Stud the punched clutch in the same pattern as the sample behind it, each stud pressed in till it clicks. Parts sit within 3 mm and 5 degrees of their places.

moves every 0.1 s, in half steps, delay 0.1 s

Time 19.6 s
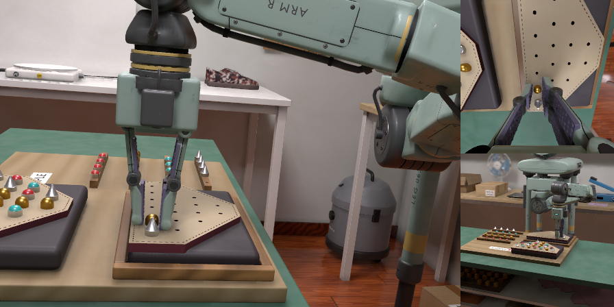C512 R483546387500600500600500509018e571503377

hold
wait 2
R500488500
R502474502
R501464516
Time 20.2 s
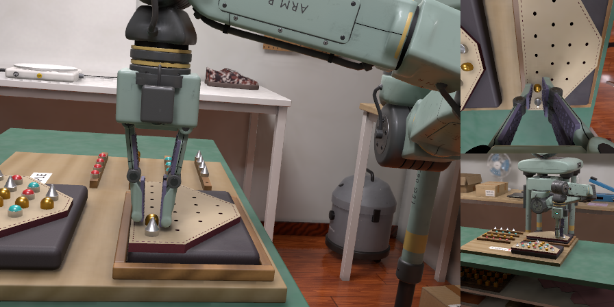C512 R483545387500600500600500510017e571503377

R500466535500500500509
R498476562
R498488585
R498496599
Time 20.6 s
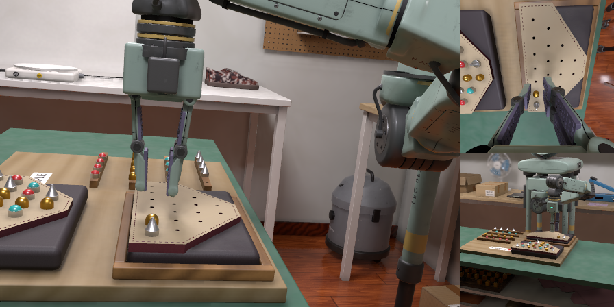C512 R483539394500600500600500510023e570499378

R499500605
R499500607
R499500605
R497500607
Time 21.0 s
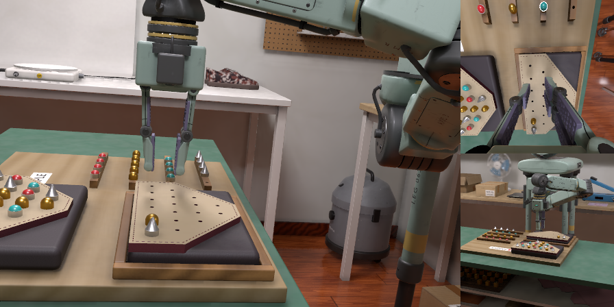C512 R483538418500600499600500510026e565495381

R499502607e451494516
R500506601e441510515
R499510593
R497516579
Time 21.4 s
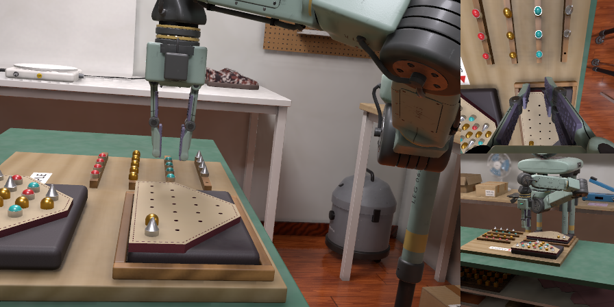C512 R482539439500600499600500510026e554494385

R498520561
R499522540
R500522526
R500516512
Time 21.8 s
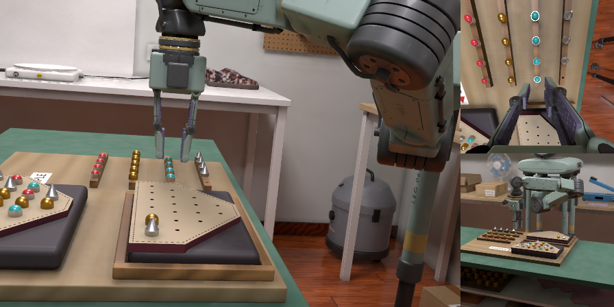C512 R482543451500600499600500510026e546493388

R499510504
hold
hold
hold
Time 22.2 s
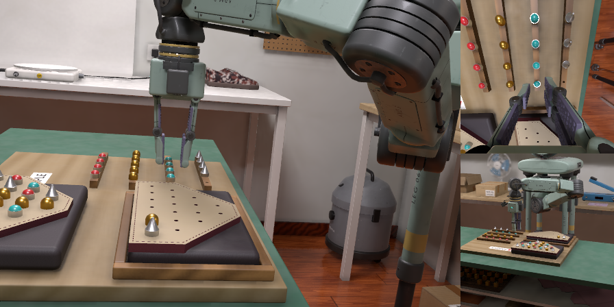C512 R482545452500600500600500510026e545494388

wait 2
R500514500
R498526500
R498530500
R500526500
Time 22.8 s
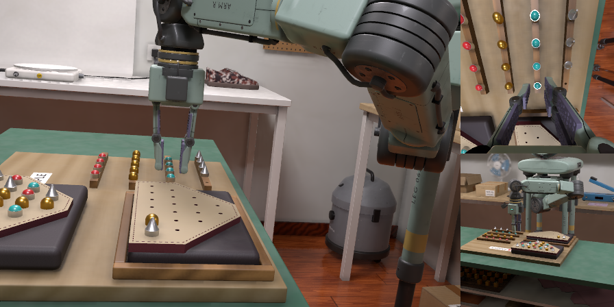C512 R482548452500600500600500510026e545495388

R502516500
R500510498502500500474
hold
R500504500500500500500
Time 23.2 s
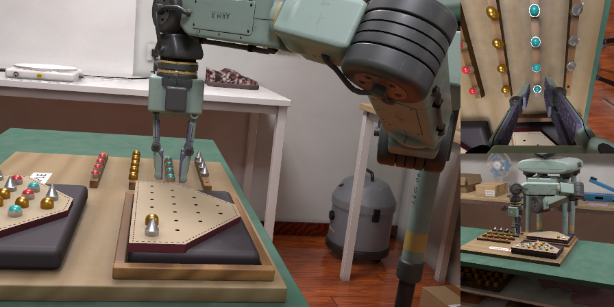C512 R482551452500600500600500510026e545497387

hold
hold
hold
hold
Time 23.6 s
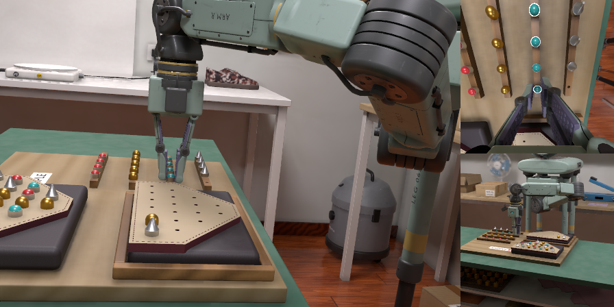C512 R482552452500600500600500510013e545497387

hold
R500486500
R500472498
R500454490
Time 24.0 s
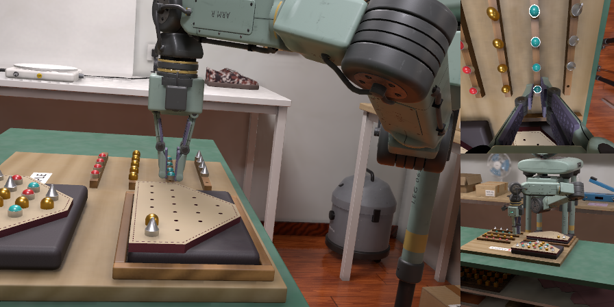C512 R482550452500600500600500510013e545497387

R500444476
R501446447
R501458419
R500476399
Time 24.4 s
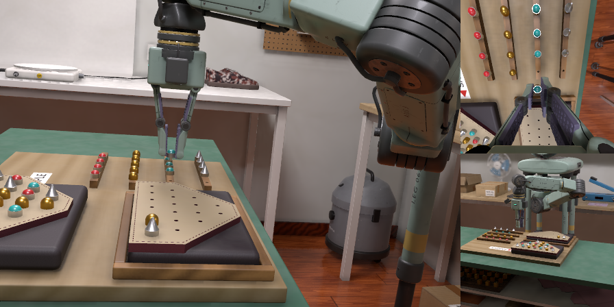C512 R482539444500600500600500509013e549494387

R500490389
R500498389
R500500387
R499502392
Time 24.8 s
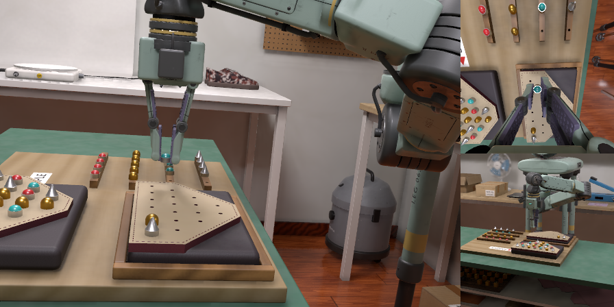C512 R482537421500600501600500510013e559498381

R500502399
R500502413
R500502427
R499502447
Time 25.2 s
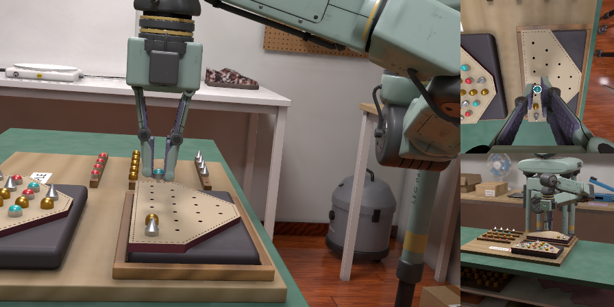C512 R482537401500600501600500510013e565502378

R500502464
R499504480
R500504490
R499502496
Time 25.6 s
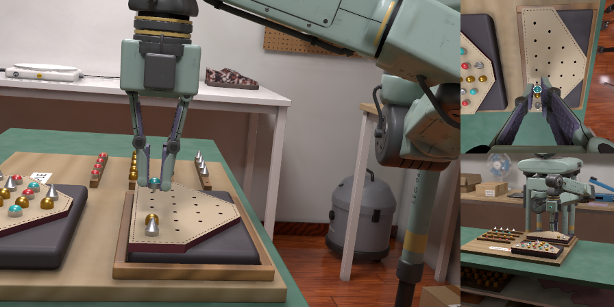C512 R482538394500600500600500510013e567503377

hold
hold
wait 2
R500514500
R500528500
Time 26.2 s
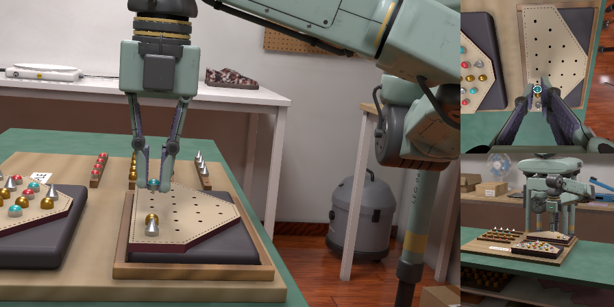C512 R482538394500600500600500510013e567503377

R500532500
R500528500
R500524500
R500520500
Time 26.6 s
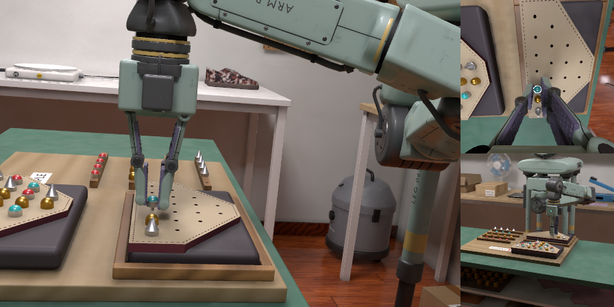C512 R482544394500600500600500510013e568506376

R500520500
R500522500
R500526500
R500530500
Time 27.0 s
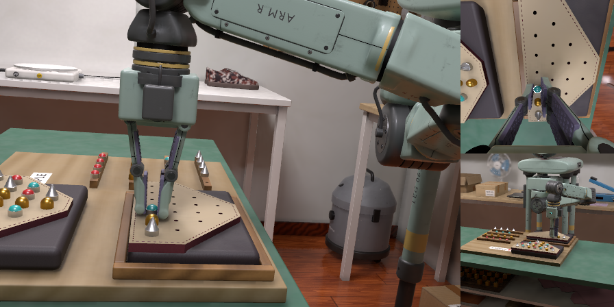C512 R482546394499600500600501510013e568507376

R500528500
hold
hold
R500512502
R500502502500500500510
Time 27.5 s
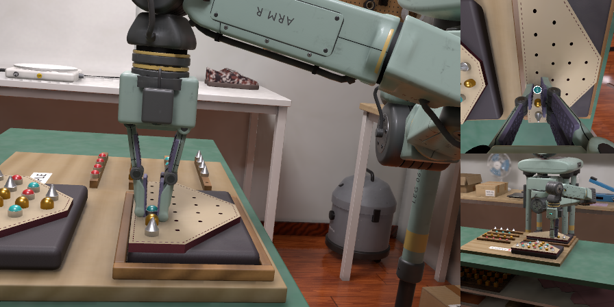C512 R482547394499600500600501510013e568508376

R500500502500500500505
hold
hold
hold
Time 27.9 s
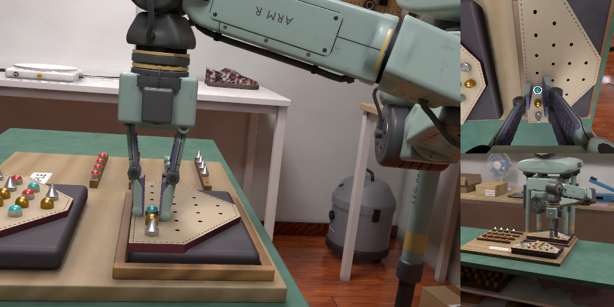C512 R482547394500600500600500510018e568508376

hold
R500488500
R500476502
R494464509
R486462524500500500508
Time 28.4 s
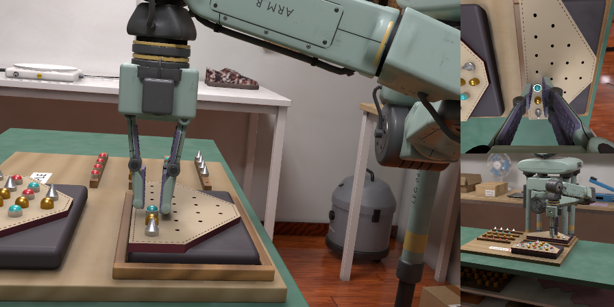C512 R482543394500600500600500510018e568506376

R472472546
R462486571
R454496584e442482523
R451498589e437480528
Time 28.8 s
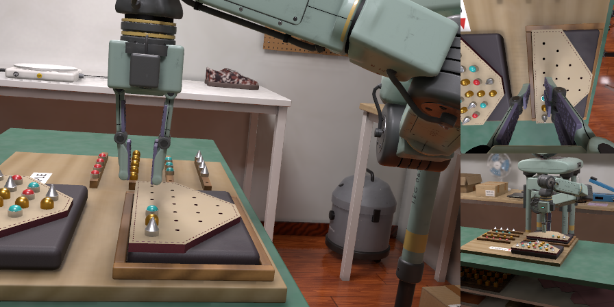C512 R476538405500600500600500510026e561502379

R451500589
R451500589
R451500589
R453502588
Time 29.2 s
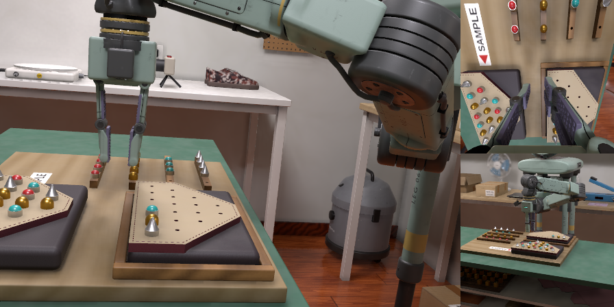C512 R465538424500600500600500510026e547499386

R454506584
R456510580
R463516567
R473520550
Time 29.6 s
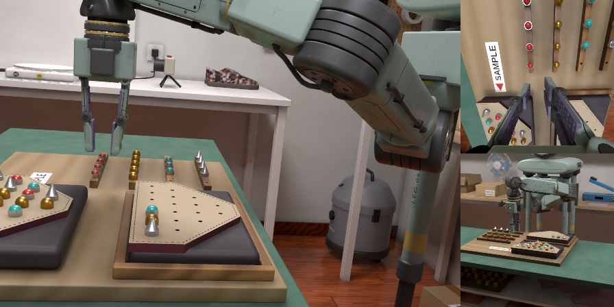C512 R456540441500600500600500510026e533498394

R482522534
R489522520
R494516509
R497510504
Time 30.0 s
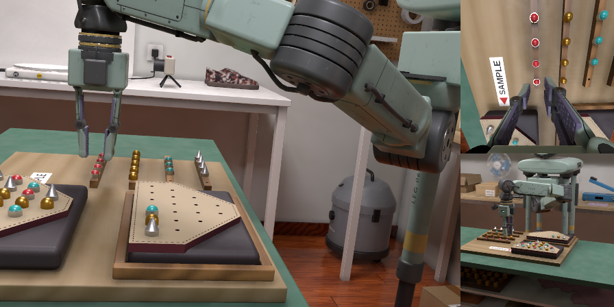C512 R452544448500600500600500510026e527499398

hold
R500502500
hold
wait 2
R500514500
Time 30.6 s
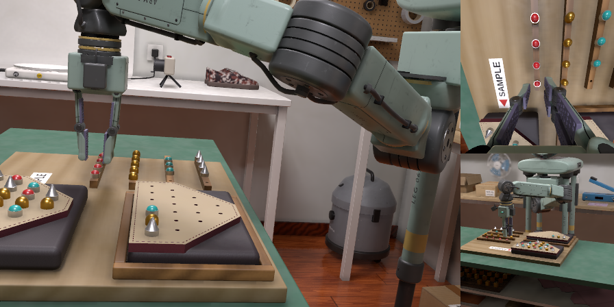C512 R452545448500600500600500510026e527500398

R500526500
R498530500
R500524500
R500514500
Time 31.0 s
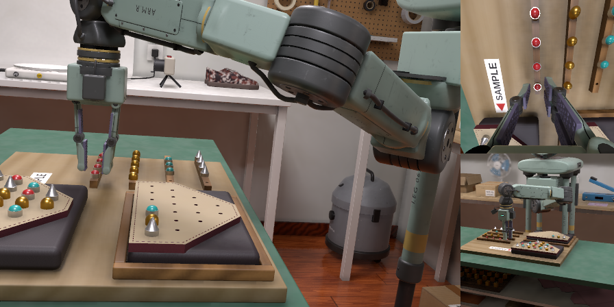C512 R452550448500600500600500510026e526502398

R500508500500502500474
R500504500
R500504500
R500502500
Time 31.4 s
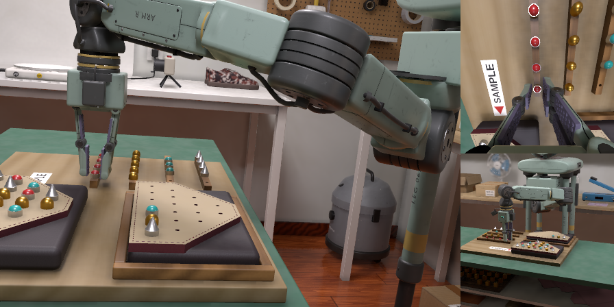C512 R452552448500600500600500509016e526503397

hold
hold
hold
hold
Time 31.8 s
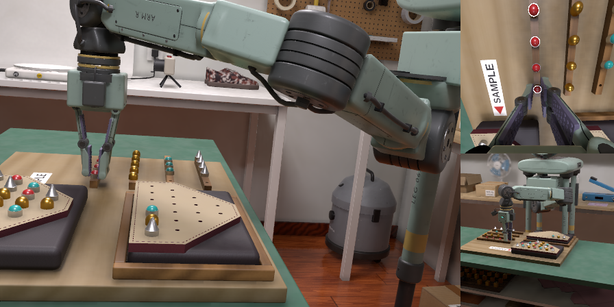C512 R452552448500600500600500509013e526503397

R500488500
R500474498
R505454493
R511446482
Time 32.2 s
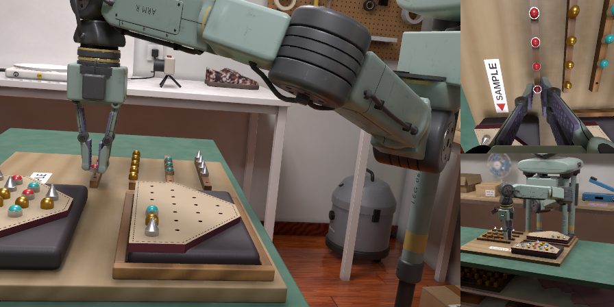C512 R452549448500600500600500509013e526502397

R525446458
R539456435
R550474419
R555488410
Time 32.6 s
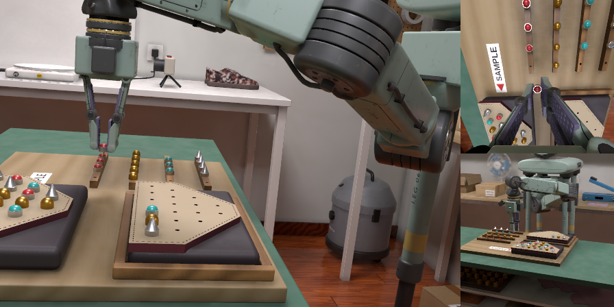C512 R458538438499600500600501509013e533497394

R558498406
R558500408
R555502412
R552502417
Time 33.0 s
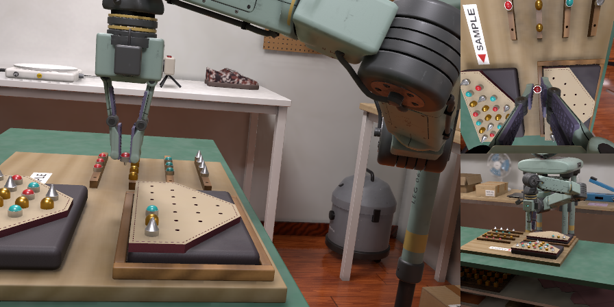C512 R470537419499600500600501509013e549499384

R544502430
R536500441
R525502458
R517502470
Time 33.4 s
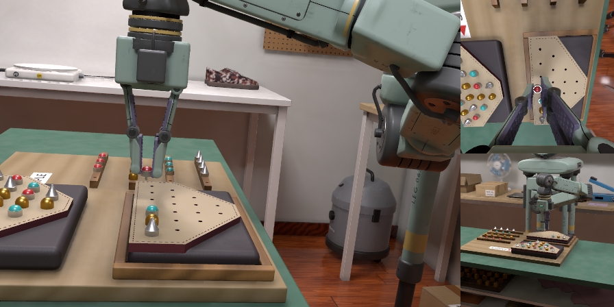C512 R479537405499600500600501509013e561501379

R511504484
R506502491
R503502496
hold
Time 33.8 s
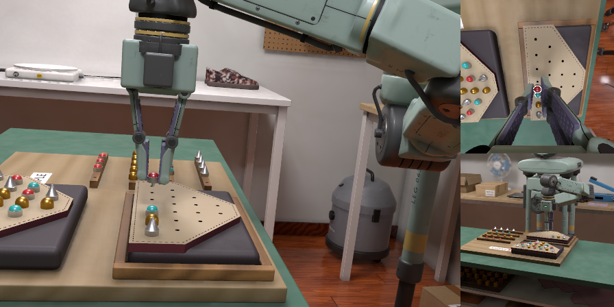C512 R481538401500600500600500509013e565502378

hold
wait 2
R500514500
R500528502
R500532502
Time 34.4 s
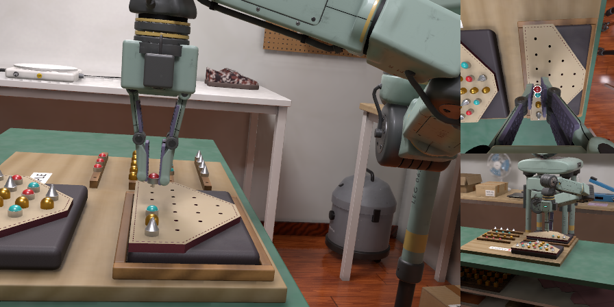C512 R481538401500600500600500509013e565503378

R498528500
R500524500502498500500
R500522500
R500520500500500500500
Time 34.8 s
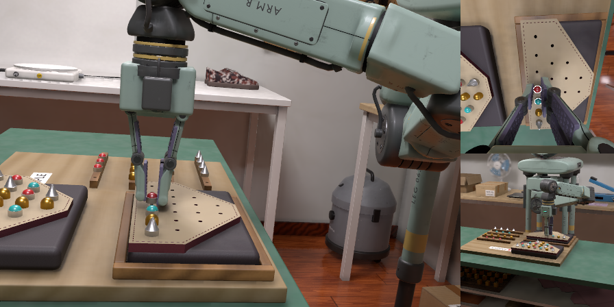C512 R481545401500600500600500509013e565506377

R500522500
R500528500
R500530500
hold
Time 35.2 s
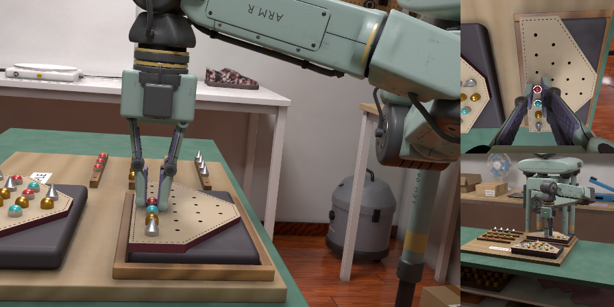C512 R481547401499600500600501510013e566507376

R500526502
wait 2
R500512502
R500502502500500498510
R500500502500500498505
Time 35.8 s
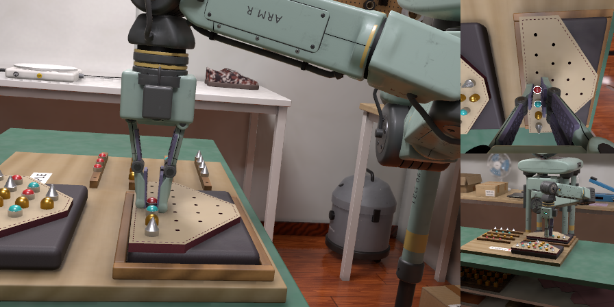C512 R481547401499600500600501510013e566507376

hold
hold
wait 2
R500488500
R500476502
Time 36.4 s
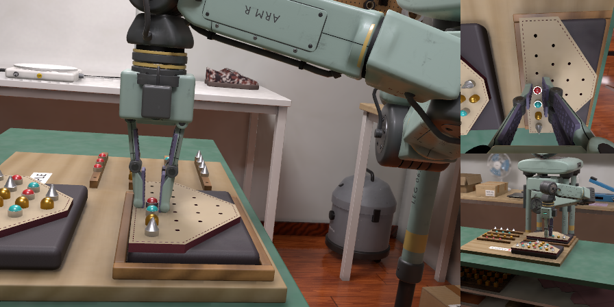C512 R481547401500600500600500510018e565506377

R496464512
R492462525500500500508
R485472552
R479486576
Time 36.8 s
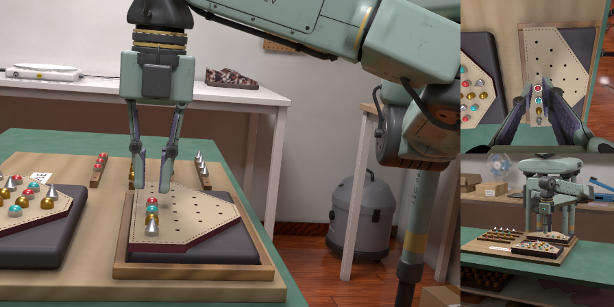C512 R480540404500600500600500509019e563503378

R473494593
R472498597
R472500597
R472502597
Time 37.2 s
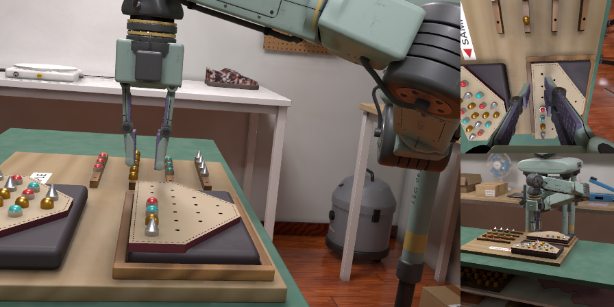C512 R476538419500600500600500510026e554499382

R473506593e446482534
R476510587
R480516572
R485520554
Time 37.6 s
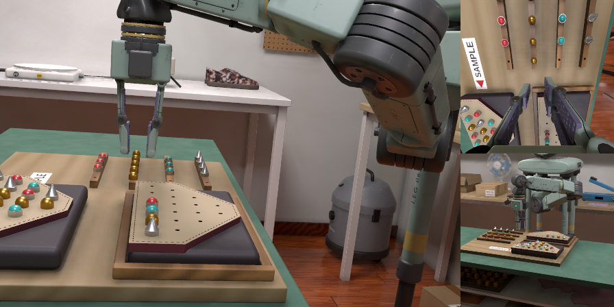C512 R470539441500600499600500510026e542496390

R490522537
R494522523
R496516510
R499510504
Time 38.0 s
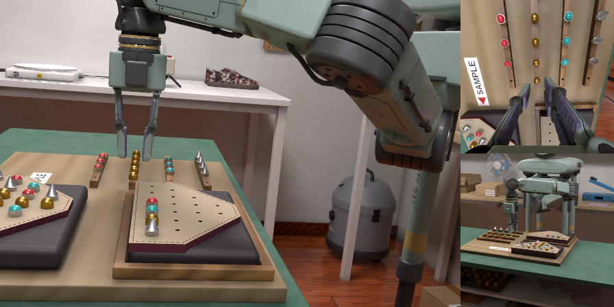C512 R467543449500600500600500510026e536497393

hold
R500502500
hold
hold
hold
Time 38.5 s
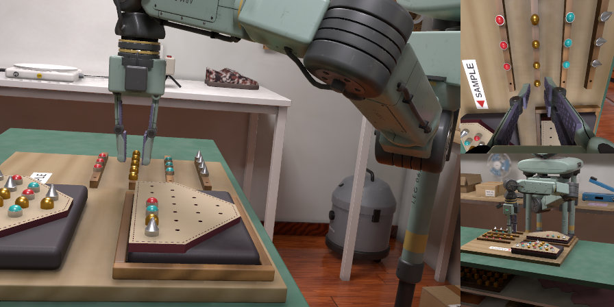C512 R467545450500600500600500510026e536497393

R500514498
R498526498
R498530498
R500524500
R500516500
